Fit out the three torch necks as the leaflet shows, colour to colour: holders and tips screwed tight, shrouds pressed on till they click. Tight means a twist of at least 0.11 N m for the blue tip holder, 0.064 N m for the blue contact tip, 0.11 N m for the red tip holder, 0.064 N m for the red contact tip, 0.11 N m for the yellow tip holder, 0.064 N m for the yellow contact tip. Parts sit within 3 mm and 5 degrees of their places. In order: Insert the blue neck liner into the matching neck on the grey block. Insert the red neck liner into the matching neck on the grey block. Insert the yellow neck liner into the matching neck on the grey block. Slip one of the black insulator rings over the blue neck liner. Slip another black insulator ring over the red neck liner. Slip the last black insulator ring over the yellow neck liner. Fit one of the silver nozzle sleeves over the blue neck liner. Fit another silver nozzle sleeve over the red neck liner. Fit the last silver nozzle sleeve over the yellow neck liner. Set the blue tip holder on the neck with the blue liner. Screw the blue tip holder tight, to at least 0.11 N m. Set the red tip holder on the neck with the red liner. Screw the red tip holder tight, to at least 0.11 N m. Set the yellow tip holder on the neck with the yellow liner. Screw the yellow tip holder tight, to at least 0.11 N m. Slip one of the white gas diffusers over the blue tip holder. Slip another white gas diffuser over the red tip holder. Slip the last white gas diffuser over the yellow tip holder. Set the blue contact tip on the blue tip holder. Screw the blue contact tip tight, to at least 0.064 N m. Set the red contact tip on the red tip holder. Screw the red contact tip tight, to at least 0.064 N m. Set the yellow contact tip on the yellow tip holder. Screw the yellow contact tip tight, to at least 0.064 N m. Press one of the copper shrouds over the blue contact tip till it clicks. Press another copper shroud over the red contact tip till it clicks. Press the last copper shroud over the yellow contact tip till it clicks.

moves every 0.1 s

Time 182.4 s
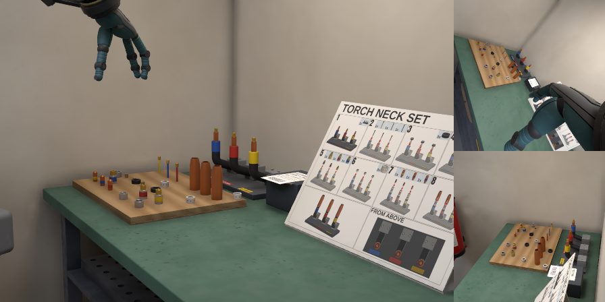C511 R451519509500600500557500582081t513490603i518589604m503590605e361477490

R501500501
Rm500499500
Ri498500500m500484499
Ri496500500m500463488
Ri496500500m501452468
Ri497500500m502462462
Rm502482471
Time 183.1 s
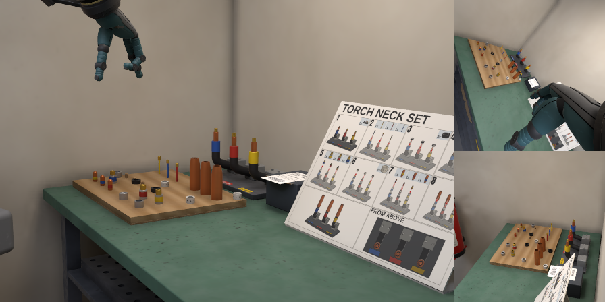C511 R451519509500600500557500582063t513490603i514589604m504542579e361477490

Rm501495487
Rm500498494
Rm500500496
R500497500
R500490500e500491500
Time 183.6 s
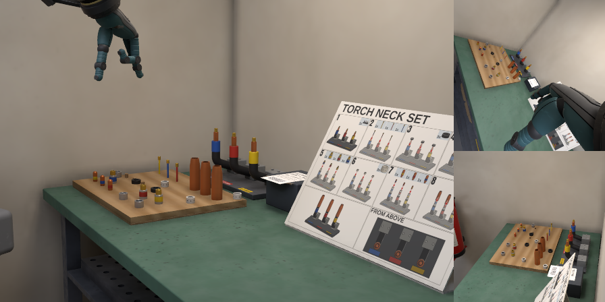C511 R451519509500600500557500582061t513489603i513589604m505537563e361477490

R501481500e500482500
R501474501e500474500
R501474501e500472500
R501478501e500475500
R501487501
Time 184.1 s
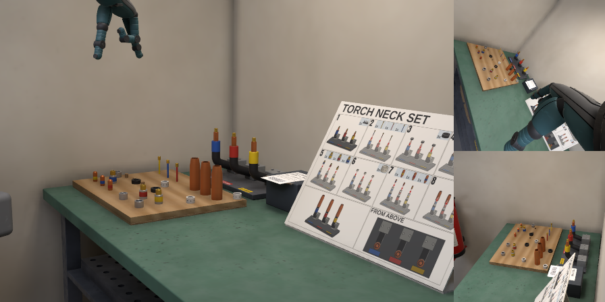C511 R451509509500600500557500582061t513489603i513589604m505537563e361468490

R501494501
hold
hold
B503502496
B512509484
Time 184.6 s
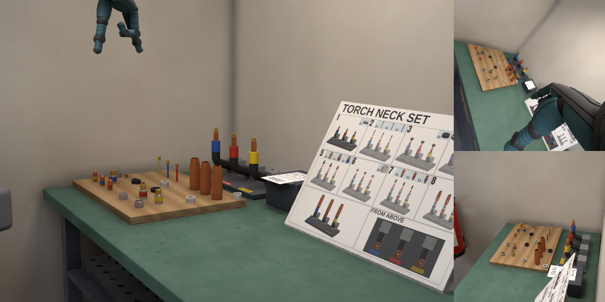C511 R452508509500600500557500582061t513489603i513589604m505537563e361466490

B524518469
R500500505 B532523460
B530521462
B519513475
hold
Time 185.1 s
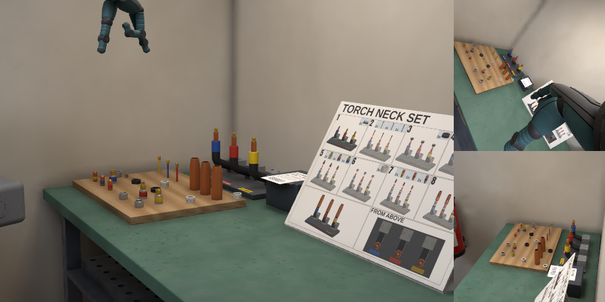C511 R453508515500600500566500575061t513489603i513589604m505537563e361466505

B501501498
B501501499
B502502497
B503502496
B504503495
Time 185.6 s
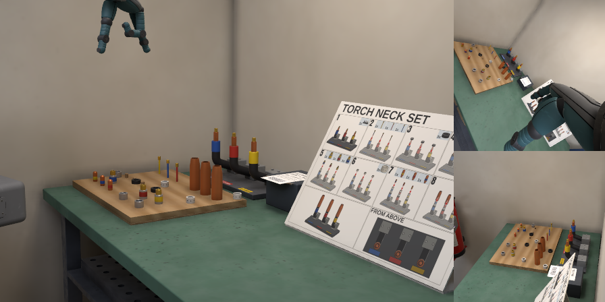C511 R453508514500600500566500575061t513489603i513589604m505537563e361466506

B505504493
B506505492
B507505491
B507505491
B507505490
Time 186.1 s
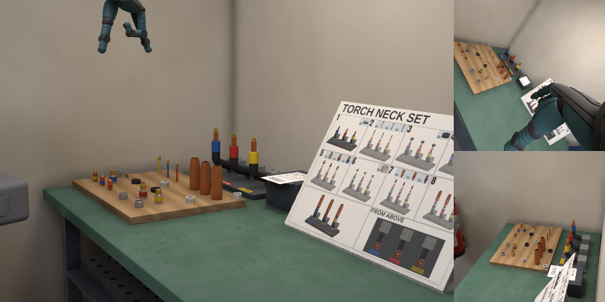C511 R453508515500600500569500573061t513489603i513589604m505537563e361466510

B508506490
B509506489
B509507488
B509507488
B509507488
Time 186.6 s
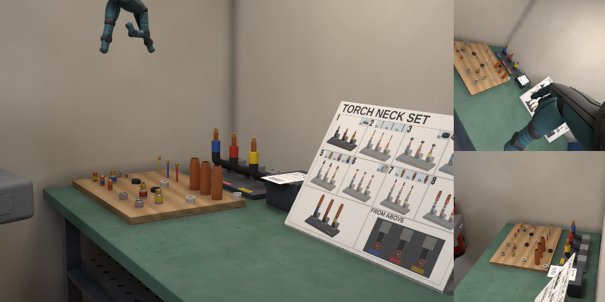C511 R454508516500600500571500570061t513489603i513589604m505537563e362466515

B509507488
B509507488
B509507488
B509506488
B509506489
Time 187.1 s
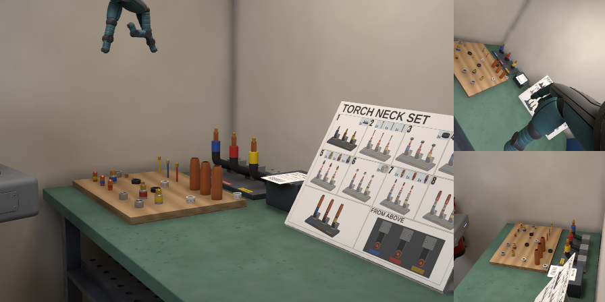C511 R455508518500600500574500567061t513489603i513589604m505537563e363466520

B508506490
B508506490
B507505490
B506505491
B505504493
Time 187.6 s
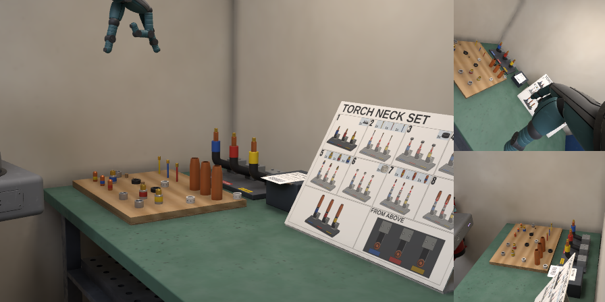C511 R456508519500600500577500564061t513489603i513589604m505537563e364466525

B505504494
B505503494
B504503495
B503502497
B501501498
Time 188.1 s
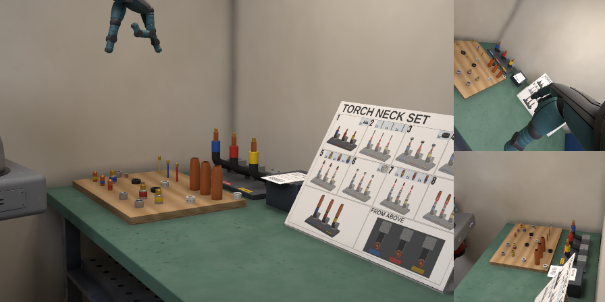C511 R456508520500600500578500563061t513489603i513589604m505537563e364466527

hold
hold
hold
B501501499
hold
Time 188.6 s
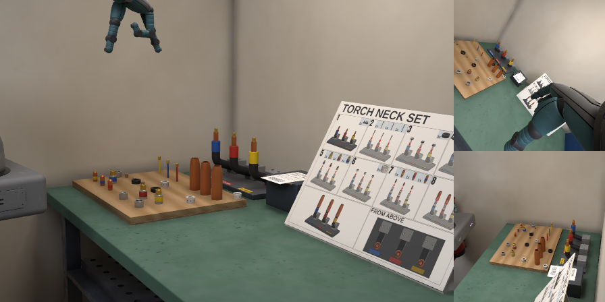C511 R456508520500600500578500563061t513489603i513589604m505537563e364466527

B502501498
B502501498
B502502497
B502502497
B502502497
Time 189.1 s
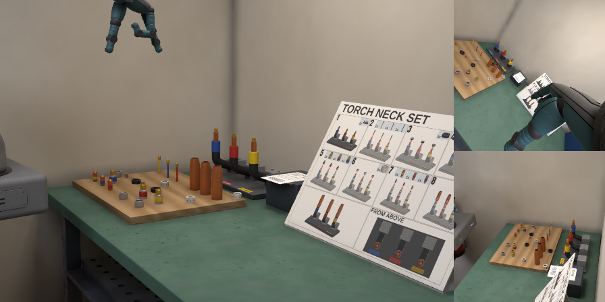C511 R456508520500600500579500562061t513489603i513589604m505537563e364466529

B503502497
B503502496
B504502495
B503503495
B504503495
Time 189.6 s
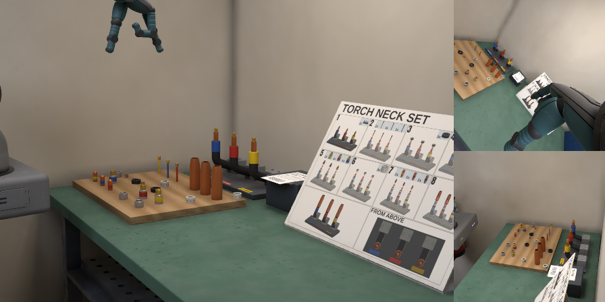C511 R457508521500600500579500561061t513489603i513589604m505537563e365466530

B504503495
B504503495
B504503495
B504503494
B504503494
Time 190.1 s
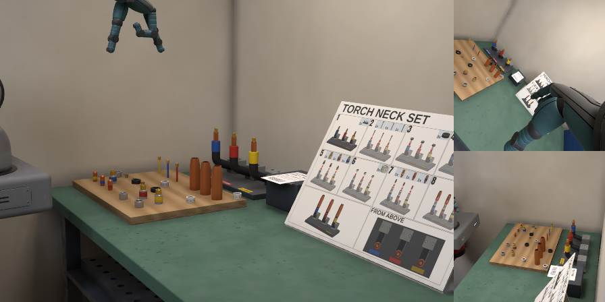C511 R457508522500600500581500559061t513489603i513589604m505537563e366466533

B504504494
B499499501
hold
hold
hold
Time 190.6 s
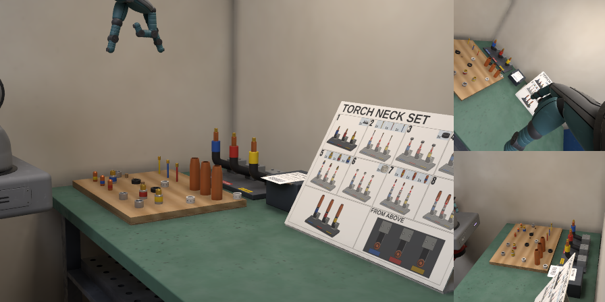C511 R457508521500600500581500559061t513489603i513589604m505537563e366466533

hold
hold
hold
hold
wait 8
B498499502
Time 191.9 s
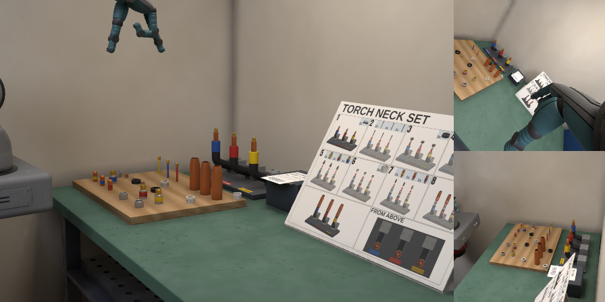C511 R457508521500600500581500559061t513489603i513589604m505537563e366466533

B496497505
B496496506
B497497505
R501498502t500504501i499497501 B501501499
R499491507499498502500t500508501i499492500
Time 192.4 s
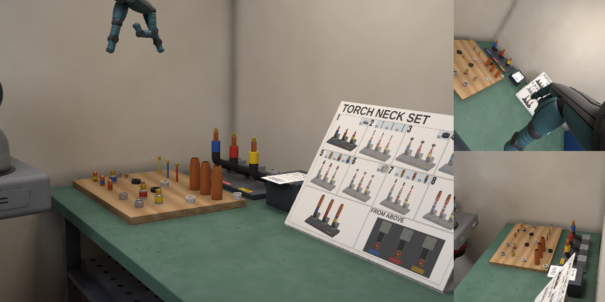C511 R457508521500600500580500560061t513489603i513589604m505537563e365466531

R497483516499495504500t500511497i500489497
R492477530498491508500t500513491i500489492
R487477542498487511500t500512487i500488487
R483480555498485513500t500510489i500490490
R482485560497483514500t501511493i501490494
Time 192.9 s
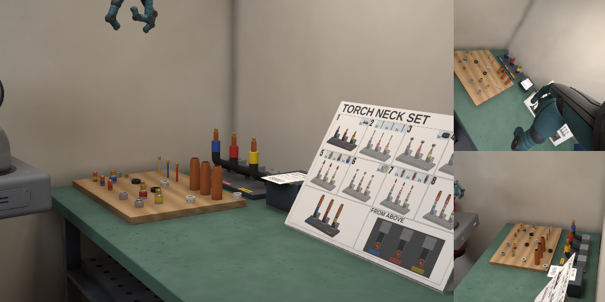C511 R453500534489599497571510570032t513508593i513569594m505537563e367466533

R481489560497482515500t500510497i501490498
R482492560497482516500t501508499i501494499
R482495559498482516500t500503500i500495500
R483498558498482516500t500501500i500498500
R483499557498482516500i500498500
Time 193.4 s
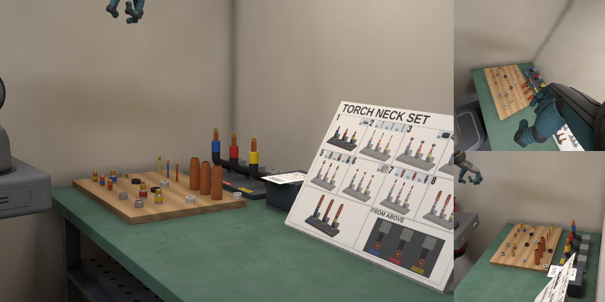C511 R444496559470595487547526584018t514518591i514560592m505537563e373465538

R483501556497482515500t500501500
R482502556497482515500t500500499i500498499
R482504557497482515500t501504499i501495499m500500498
R481506558498482516500t500501500i500499500m500499500
R481508560498482516500i500501500
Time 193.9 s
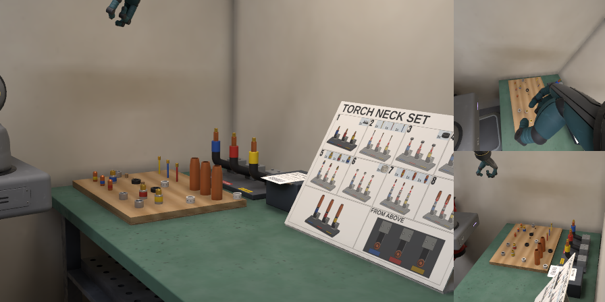C511 R436497583455585473515538591014t514520590i515556591m505537562e383465549

R480511561497483516500m500500501
R480513562497483515500
R480518562498484514500
R480523560499486512500t500501500
R481530554499491508500
